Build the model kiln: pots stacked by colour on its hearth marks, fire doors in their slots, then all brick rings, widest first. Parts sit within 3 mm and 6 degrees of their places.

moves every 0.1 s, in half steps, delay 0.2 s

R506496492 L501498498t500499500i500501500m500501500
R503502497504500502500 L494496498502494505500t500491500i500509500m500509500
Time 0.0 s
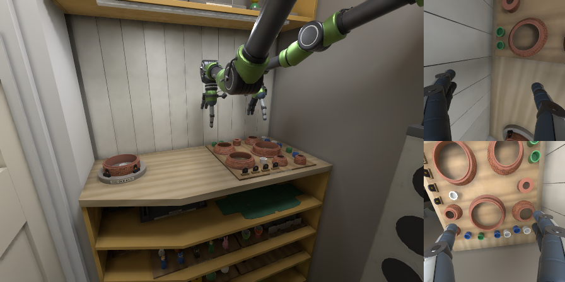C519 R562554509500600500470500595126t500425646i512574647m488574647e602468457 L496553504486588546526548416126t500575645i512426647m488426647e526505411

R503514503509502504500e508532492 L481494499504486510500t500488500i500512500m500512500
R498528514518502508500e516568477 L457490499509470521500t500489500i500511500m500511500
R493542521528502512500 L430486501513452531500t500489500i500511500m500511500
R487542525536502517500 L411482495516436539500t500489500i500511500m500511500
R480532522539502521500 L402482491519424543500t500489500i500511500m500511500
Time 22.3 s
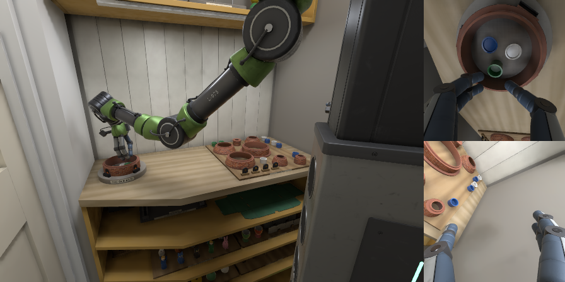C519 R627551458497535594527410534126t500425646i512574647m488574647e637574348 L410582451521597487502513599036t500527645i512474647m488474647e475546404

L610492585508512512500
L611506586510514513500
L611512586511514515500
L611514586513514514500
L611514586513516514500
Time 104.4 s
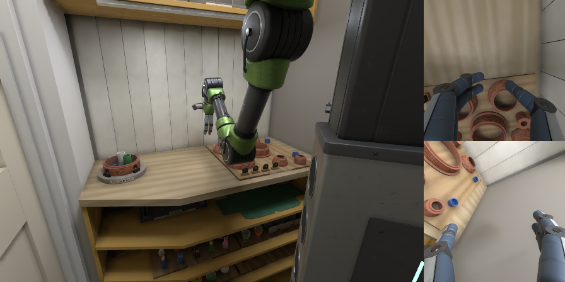C519 R627551458498535594527410534126t500425646i512574647m488574647e637574348 L503572498491600499494500600036t500527646i512474646m488474647e525566412

L619520557500532494500
L621520558502532494500
L620520559502532496500
L620522559502532496500
L620520559500532496500
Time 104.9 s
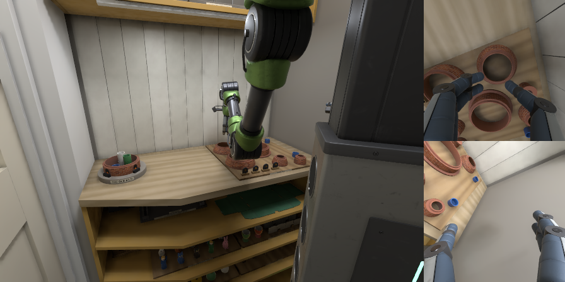C519 R627551458498535594527410534126t500425646i512574647m488574647e637574348 L526577510494600500515500599036t500527646i512474646m488474647e532564418

L619522557500530496500
L621520558500530494500
L619520557500530494500
L620520559500528496500
L619520559500526496500
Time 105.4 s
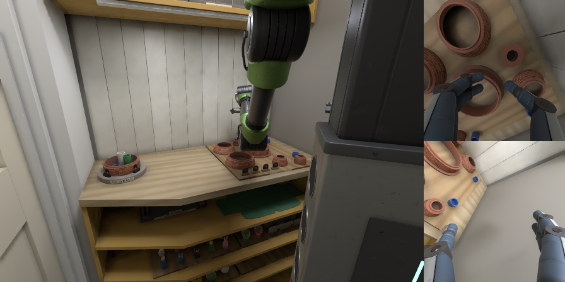C519 R627551458497535594527410534126t500425646i512574647m488574647e637574348 L553582524498600500538501593036t500527646i512474646m488474647e541558427

L620520559502522496500
L619520557501518498500
L610518553501512498500
L598516546
L574512536
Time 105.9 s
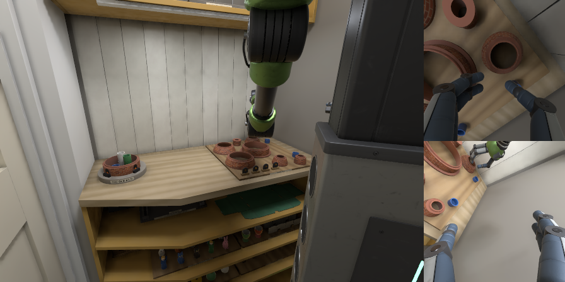C519 R627551458498535594527410534126t500425646i512574647m488574647e637574348 L579587537499600499552501585036t500527646i512474646m488474647e551546439

L551506524503502499500
L526502511
hold
L503498499
hold
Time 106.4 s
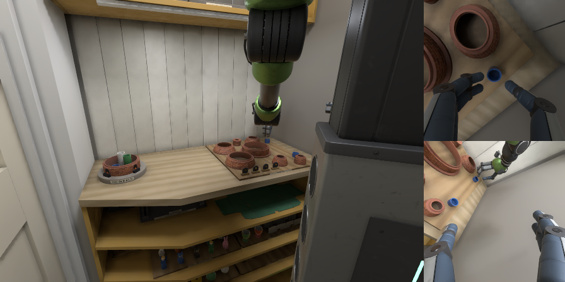C519 R627551458497535594527410534126t500425646i512574647m488574647e637574348 L589589542500600500554500584036t500527646i512474646m488474647e556539444

hold
Lt500503500i500497500m500497500
hold
hold
L499498497
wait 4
L499498497
hold
hold
L499516497
L497534497
L497544497
